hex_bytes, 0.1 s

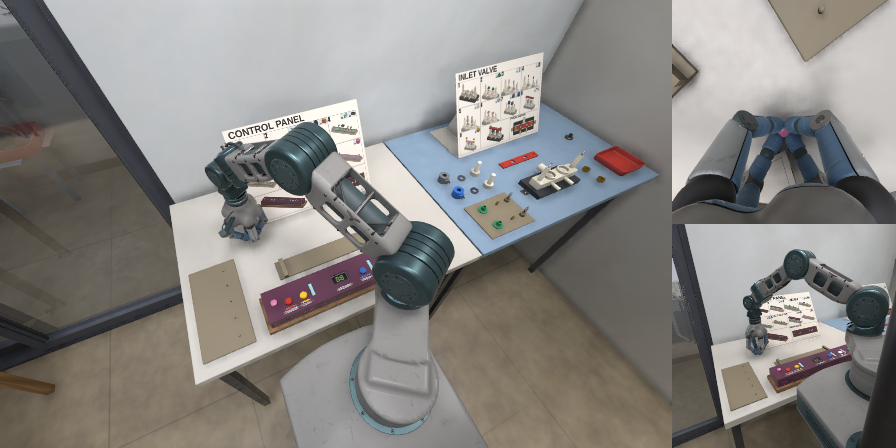R -263 740 529, 0 100 0, -55 0 84, 11, tips 0 -14 157, 15 0 157, 0 16 157, -16 0 157. Base. Head -23 52. Camera 759, 0 79 61, 100 0 0

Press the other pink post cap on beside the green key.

7D37D3776800800800FFF800800800800800800800800800800800800800800800800800
